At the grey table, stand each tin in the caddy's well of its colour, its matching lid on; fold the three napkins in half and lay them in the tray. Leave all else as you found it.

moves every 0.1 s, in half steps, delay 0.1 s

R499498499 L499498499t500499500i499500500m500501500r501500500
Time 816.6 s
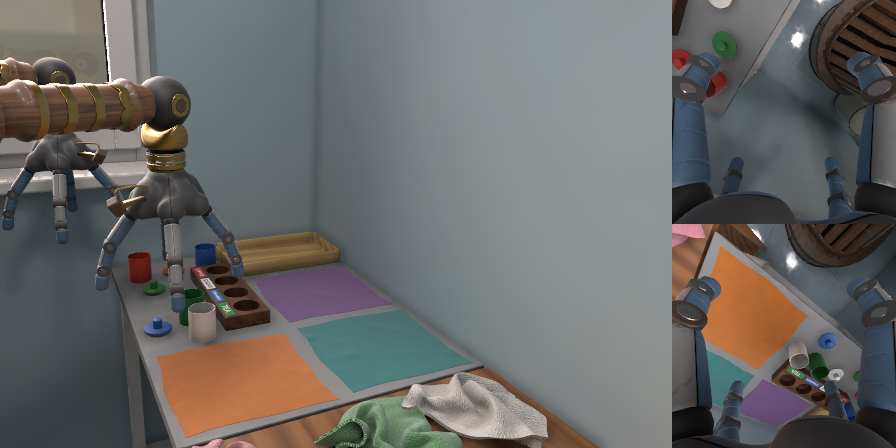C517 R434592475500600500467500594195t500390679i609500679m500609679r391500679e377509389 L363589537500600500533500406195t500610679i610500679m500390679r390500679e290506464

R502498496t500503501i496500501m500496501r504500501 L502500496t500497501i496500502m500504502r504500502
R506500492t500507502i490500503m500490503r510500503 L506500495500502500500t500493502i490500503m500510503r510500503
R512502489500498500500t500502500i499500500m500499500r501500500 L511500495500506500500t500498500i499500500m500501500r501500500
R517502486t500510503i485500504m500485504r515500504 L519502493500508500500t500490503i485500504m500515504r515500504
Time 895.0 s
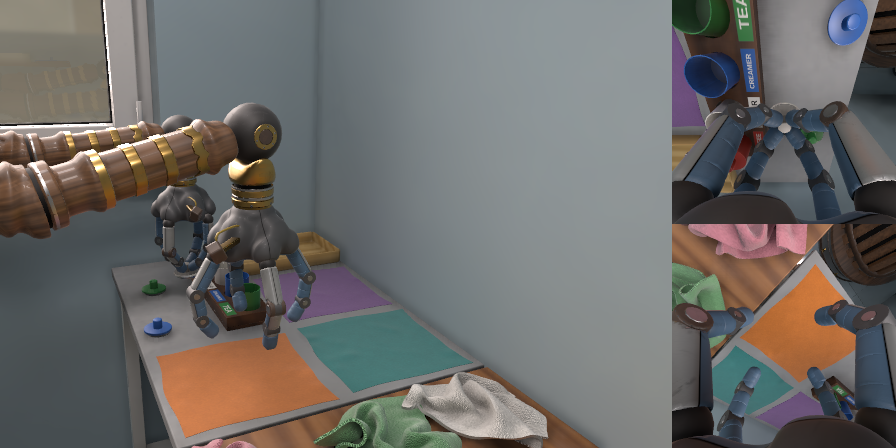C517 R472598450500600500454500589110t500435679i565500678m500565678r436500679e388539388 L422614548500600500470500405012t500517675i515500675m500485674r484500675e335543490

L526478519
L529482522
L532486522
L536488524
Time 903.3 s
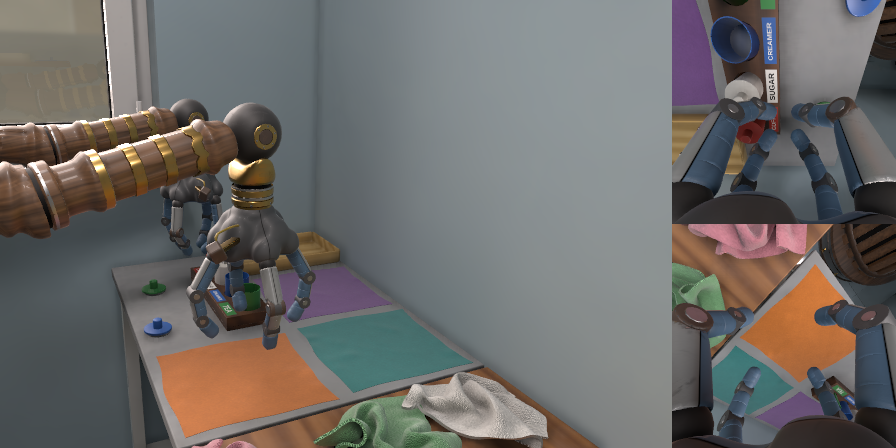C517 R472598450500600500454500589110t500435679i565500678m500565678r436500679e388539388 L420609559500600500470500405035t500527678i527500679m500472679r473500678e337543493

L449514496
L449518496
L453520494
L459520495
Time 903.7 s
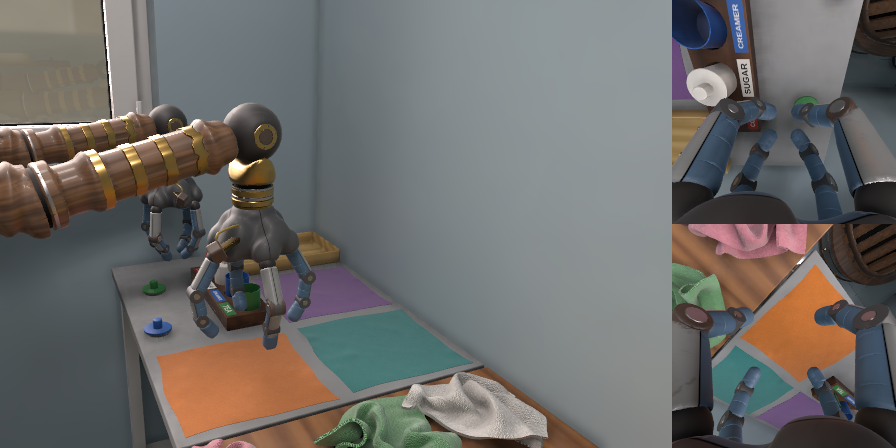C517 R472598450500600500454500589110t500435679i565500678m500565678r436500679e388539388 L409613558500600500470500405035t500527678i527500679m500472679r473500678e329544489

L463524496
L468528498
L472536496
L477544496i499500500m500501500
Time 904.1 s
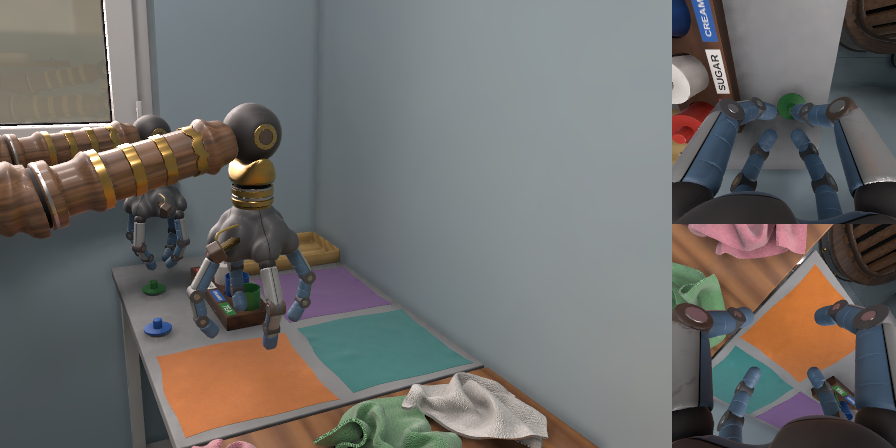C517 R472598450500600500454500589110t500435679i565500678m500565678r436500679e388539388 L401619557500600500470500405035t500527678i527500679m500472679r473500678e324544486

L486544497i500499500
L494538497i500499500
L499528499i501500500
L499518499i500501500
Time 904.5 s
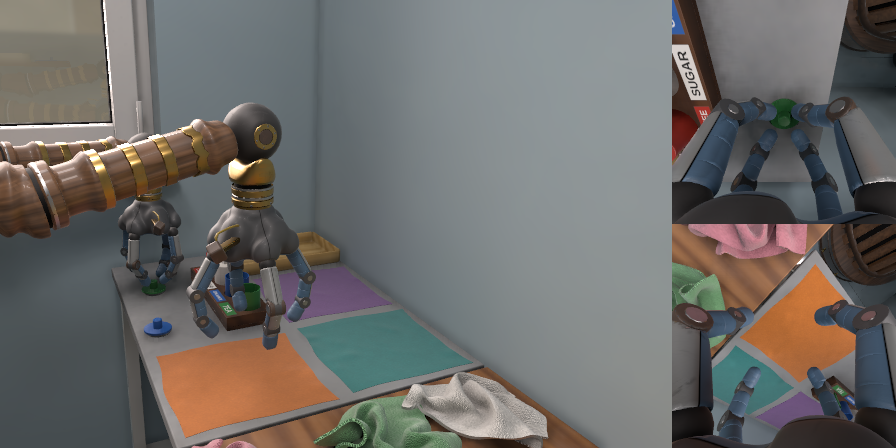C517 R472598450500600500454500589110t500435679i565500678m500565678r436500679e388539388 L399629557500600500470500405034t500527679i527499679m500473679r473500678e324544486

L499508499
hold
Lm500499500
hold
